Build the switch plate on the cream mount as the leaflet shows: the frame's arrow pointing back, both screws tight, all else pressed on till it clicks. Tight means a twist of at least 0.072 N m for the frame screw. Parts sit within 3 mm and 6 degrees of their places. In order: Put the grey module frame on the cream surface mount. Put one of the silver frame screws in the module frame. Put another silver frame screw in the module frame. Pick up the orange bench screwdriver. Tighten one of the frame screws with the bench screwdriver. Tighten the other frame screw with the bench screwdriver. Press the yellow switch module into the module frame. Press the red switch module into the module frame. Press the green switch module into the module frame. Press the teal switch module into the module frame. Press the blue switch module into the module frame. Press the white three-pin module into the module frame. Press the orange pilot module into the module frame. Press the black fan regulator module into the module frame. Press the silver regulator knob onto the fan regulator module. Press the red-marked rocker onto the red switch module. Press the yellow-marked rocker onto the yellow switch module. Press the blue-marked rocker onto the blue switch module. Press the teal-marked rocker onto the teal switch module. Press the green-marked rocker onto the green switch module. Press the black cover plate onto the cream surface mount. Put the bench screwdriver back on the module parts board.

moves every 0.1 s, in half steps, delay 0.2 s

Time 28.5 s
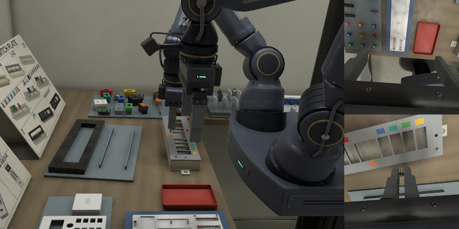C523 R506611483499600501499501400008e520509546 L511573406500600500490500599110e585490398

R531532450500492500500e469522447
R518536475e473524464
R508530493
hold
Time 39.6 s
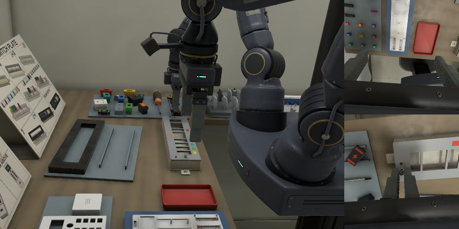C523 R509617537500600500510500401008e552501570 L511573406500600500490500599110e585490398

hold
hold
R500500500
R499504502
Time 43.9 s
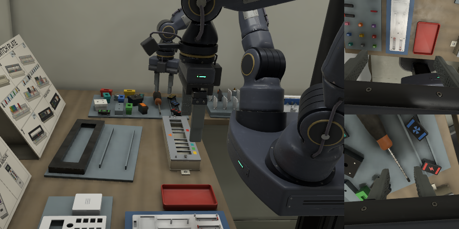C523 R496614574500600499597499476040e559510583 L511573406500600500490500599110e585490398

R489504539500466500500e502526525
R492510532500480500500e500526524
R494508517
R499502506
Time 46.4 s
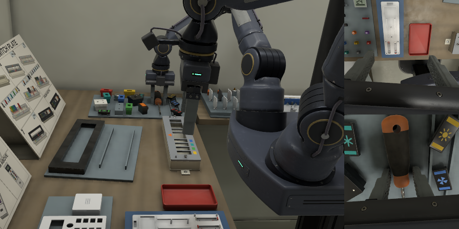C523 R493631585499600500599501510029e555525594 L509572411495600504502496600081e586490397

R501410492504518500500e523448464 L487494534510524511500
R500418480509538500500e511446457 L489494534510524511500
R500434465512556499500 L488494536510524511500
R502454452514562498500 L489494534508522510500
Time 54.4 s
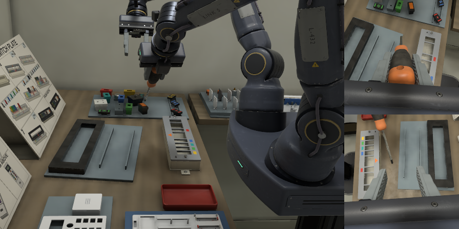C523 R473569531506574433400500490049e546505571 L490575492479576562595500532033e554492412

R466502579e466538522 L510502531487442490500
R469500574e467540520 L513500534487440490500
R475498561 L515500535488436488500
R481500546 L517498536489434486500
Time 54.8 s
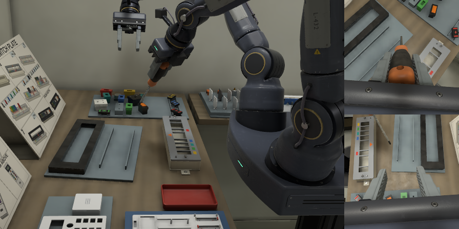C523 R465570549506574433400500490049e539512576 L491576499463584541574499568033e565488429

R492498523 L518498537491434485500
R498498504 L519500535494434484500
R502498496502502501500 L521502536497434483500
L522502538497434481500
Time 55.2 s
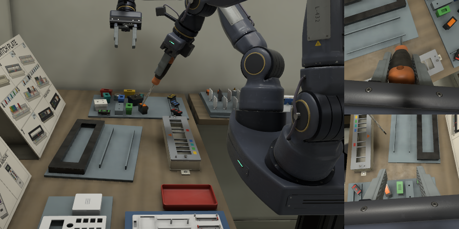C523 R461570557506574433400500490049e534518579 L495576507459590514533500594033e576491454

L522502538500436480500
L523502541505434480500
L521500540506434483500
L524500544507434484500e479546552
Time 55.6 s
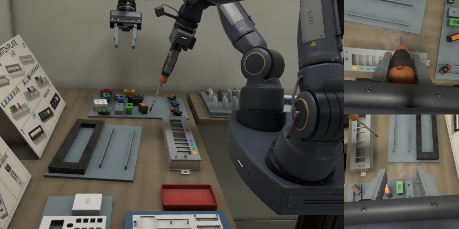C523 R461570557506575434400500491049e534518579 L499576515470595495485500599033e578499472

L524502544510434483500e476542544
L524502544512434483500
L523500546513434486500
L521502545514436489500
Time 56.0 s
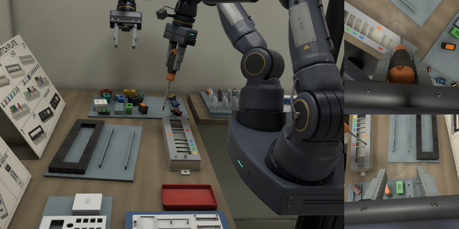C523 R461570557506575434400500491049e534518579 L503577525487599490440500580033e574508482

L519506541515442491500
L515510535514450493500
L511518525511468496500
L509524515505484498500
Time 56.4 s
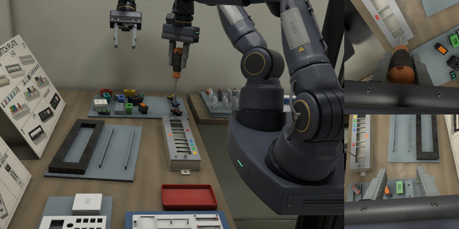C523 R461570557506575434400500491049e534518579 L507578534498600496411500546033e570514487

L506518505503494499500
hold
hold
hold
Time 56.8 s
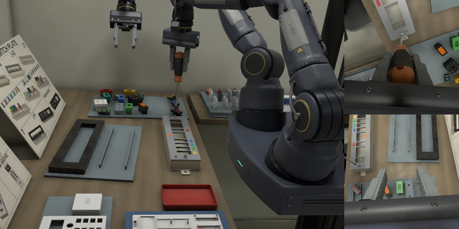C523 R461570557506575434400500491049e534518579 L509582538500600500406500535033e569515488

hold
hold
L502496496
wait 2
L503498497
hold
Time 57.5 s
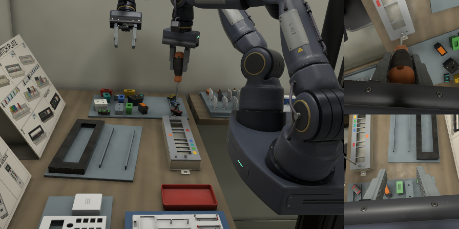C523 R461570557506575434400500491049e534518579 L508582537500600500406500535033e569515488

hold
L503498497500458500500
L502500496500424500500e512516517
L503508499500444500500
L503516499499480502500
L503520499
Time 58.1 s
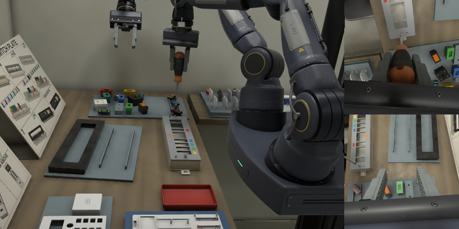C523 R461570557506575434400500491049e534518579 L509582537500600500400500507033e571516490

L503518499
L503514499
L503512499
L503510497
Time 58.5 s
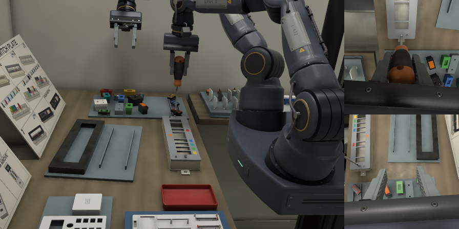C523 R461570557506575434400500491049e534518579 L509586537500600499400500498033e572518491

L503506497500508500500
L503504499500544500500
L501506498500582500500
L501506498501602498500
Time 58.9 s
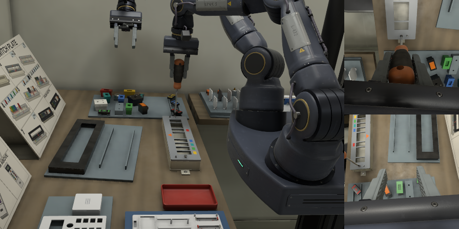C523 R461570557506575434400500491049e534518579 L509588537499600500400499501033e572518491

L501506498501608498500
L503504499501606498500e482492487
L503504497501608498500
L503504497500606500500
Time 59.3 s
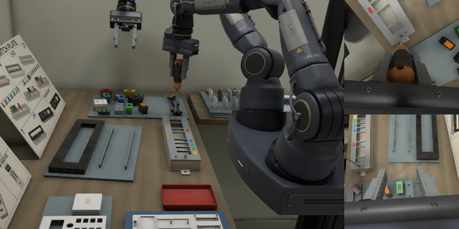C523 R461570557506575434400500491049e534518579 L508588537499600500422499562033e569515488

L503504497498608499500
L503504497499608497500
L503504497499606497500
L503504497498606499500e479498488
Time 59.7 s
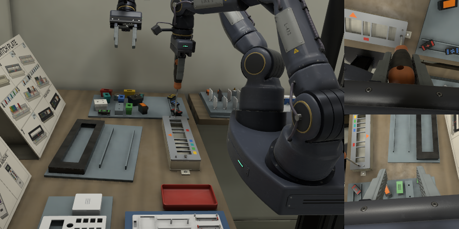C523 R461570557506575434400500491049e534518579 L509588538499600500489500599033e565513485

L503504497498608499500
L504504495498608499500
L502504495498606499500
L502504495498608499500
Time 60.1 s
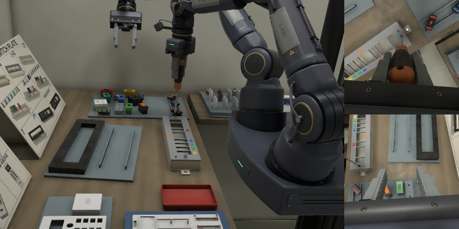C523 R461570557506575434400500491049e534518579 L509588538499600500562500578033e561511481

L502504495498606499500e476502489
L502504495498606499500
L502504495498608499500
L502504495498606499500
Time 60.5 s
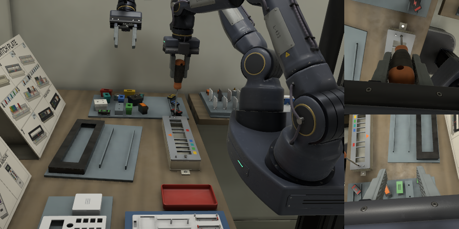C523 R461570557506575434400500491049e534518579 L509588538499600501599501513033e556510477

L502504496497606501500
L502504496497608501500
L500504496498608499500e475506491
L501504494498606499500
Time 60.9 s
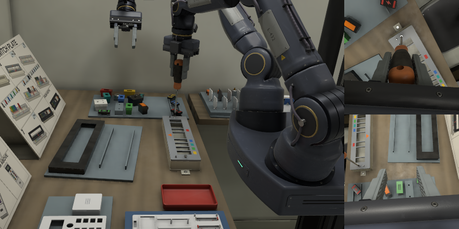C523 R461570557506575434400500491049e534518578 L509588538500600501579501439033e551509473

L500502496500598500500
L502496496499564502500
L502490496500518500500
L502488496500460500500
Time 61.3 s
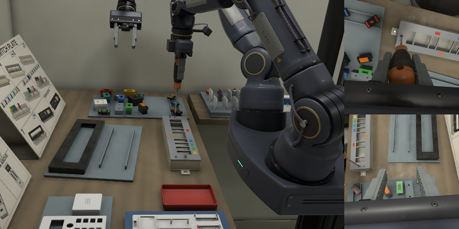C523 R461570557506575434400500491049e534518579 L509588537500600500515500401033e546510470

L502492496500416500500
L503496499499396502500
L503498499499390502500
L503498499500394500500e528502521
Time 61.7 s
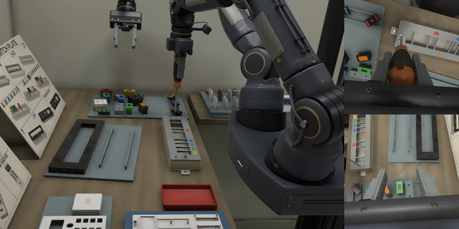C523 R461570557506575434400500491049e534518579 L509587537500600500535500406033e547509471

L503498499502394501500
L503498499502390501500
L503498499500390500500
L501500498500390500500
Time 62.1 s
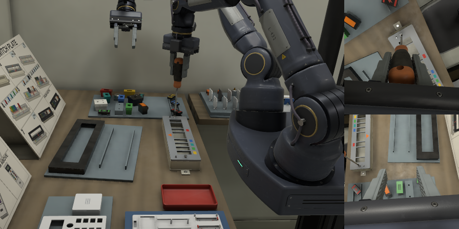C523 R461570557506575434400500491049e534518579 L509587537500600500592500460033e553509475

L501500498500390500500
L501498498500390500500e523508521
L501496498500390500500
R503498499 L503498499502392501500
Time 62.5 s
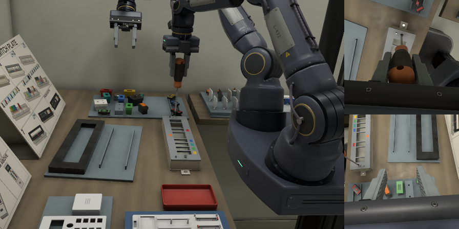C523 R461570557506575434400500491049e534518579 L509587538500600500592500538033e557510478

L503498499502394501500
L503498497500392500500
L502498496500392500500e521516522
L501498498500392500500
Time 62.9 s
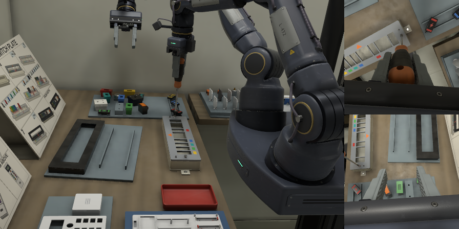C523 R461570557506575434400500491049e534518579 L509587538500600500536500593033e562511482

L503498499500392500500
L502498496500392500500
L502500496502392501500
L502498496501392503500e520516520
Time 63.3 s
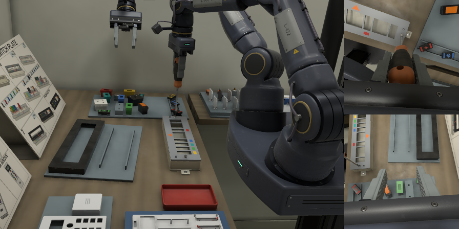C523 R461570557506575434400500491049e534518579 L509587538500600500458500591033e566514486

L503498497500392500500
L503498499500392500500
L501498498500398500500
L503504497500434500500
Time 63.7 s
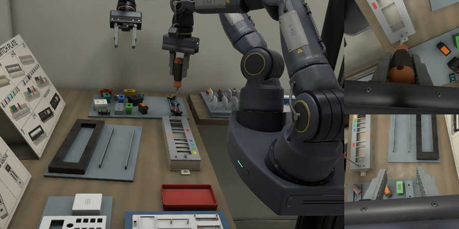C523 R461570557506575434400500491049e534518578 L509587537500600500405500532033e570517489

L503510497
L501510498
L501506498500500500500
hold
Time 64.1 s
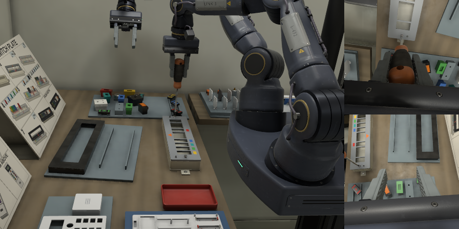C523 R461570557506575434400500491049e534518578 L509588537500600500401500484033e572519491

L503506497
hold
hold
L501506498500546500500e496500500
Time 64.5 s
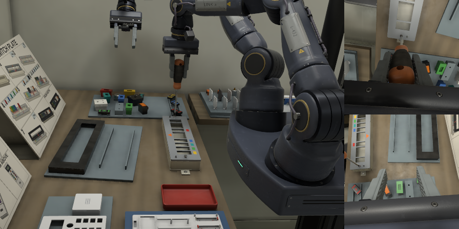C523 R461570557506575434400500491049e534518579 L509588537500600500401500484033e572519491

L501506498500590500500
L501506498500606500500
L501506498500608500500
L503506499500612500500
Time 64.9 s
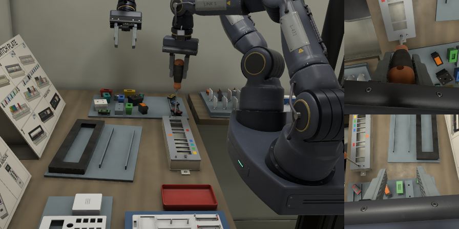C523 R461570557506575434400500491049e534518579 L509588537500600500403500525033e571518491

L503506499500610500500e482492487
L503506497501610498500
L503506497501612498500
L503504497498610499500
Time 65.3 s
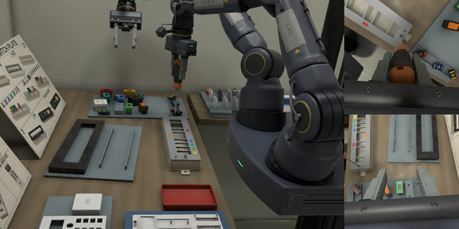C523 R461570557506575434400500491049e534518579 L509588538499600500451500587033e567514487

L503504497498610499500e477496487
L503504497499610497500
L503504497498612499500
L503504497498612499500
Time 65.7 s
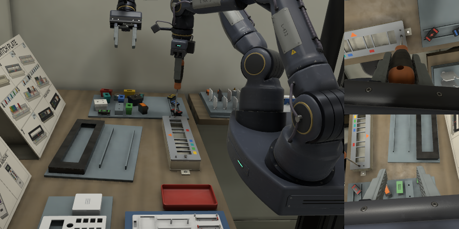C523 R461570557506575434400500491049e534518579 L509588538499600500528500596033e563512483

L502504495498610499500
L502504495498610499500e475498487
L502504495498610499500
L502504495498612499500
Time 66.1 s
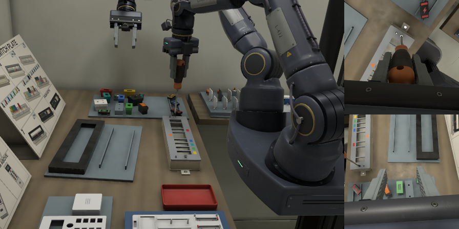C523 R461570557506575434400500491049e534518579 L509588538499600501589500546033e558510479

L502504495498612499500
L502504495498614499500e476504489
L502504496498610499500
L502504496497610501500
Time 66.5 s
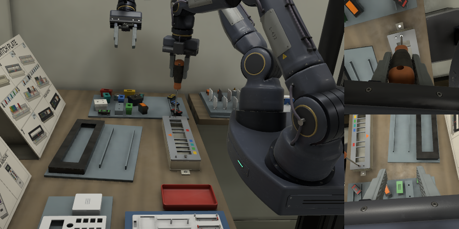C523 R461570557506575434400500491049e534518579 L509588538500600501595501467033e553509475

L502504496497612501500
L501504494500610500500
L501502494500604500500
L502494496500566500500
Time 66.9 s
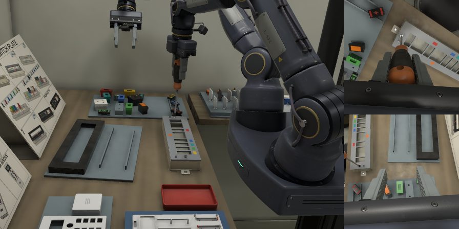C523 R461570557506575434400500491049e534518579 L509588538500600500542500409033e548510472

L501486498497520501500
L501486498499462502500
L503494497502416501500e522494514
L503498497500396500500
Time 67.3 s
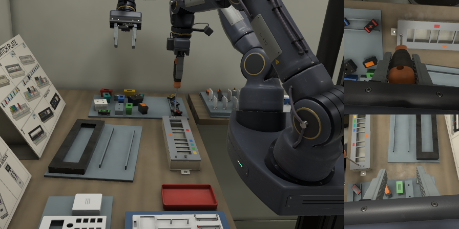C523 R461570557506575434400500491049e534518579 L509587537500600500510500401033e545510470

L503498499500390500500
L502498501500392500500
L503498499500392500500
L503498499500392500500
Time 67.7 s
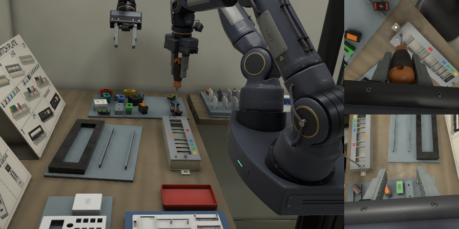C523 R461570557506575434400500491049e534518579 L509587537500600500576500435033e550509473

L501498498502390501500e528502521
L501498498502390501500
L503498499500392500500
L503498497500390500500
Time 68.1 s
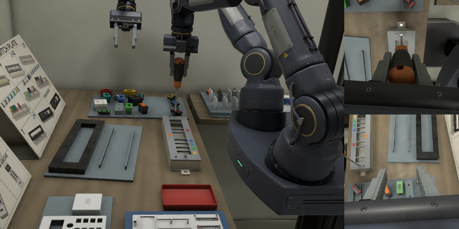C523 R461570557506575434400500491049e534518579 L509587538500600500600500509033e555509476

L501498498500392500500
L501498498500390500500
L501498498500390500500
L503498497500392500500e523512521
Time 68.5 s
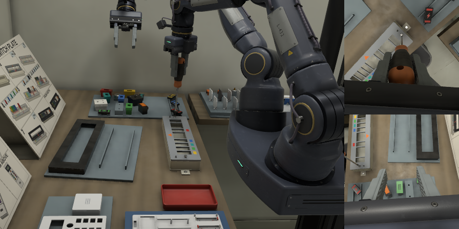C523 R461570557506575434400500491049e534518579 L509587538500600500562500579033e559510480

L503498497500390500500
L503498499500392500500
L501498498500390500500
L502498496502392501500
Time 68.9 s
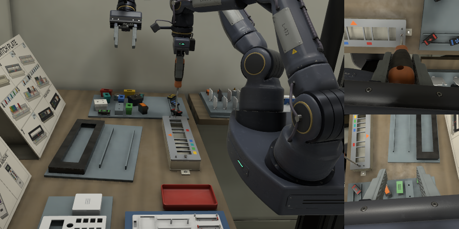C523 R461570557506575434400500491049e534518579 L509587538500600500486500599033e564512484

L502498496501394503500e521516521
L503498497499390502500
L503498499500390500500
L501498498500390500500
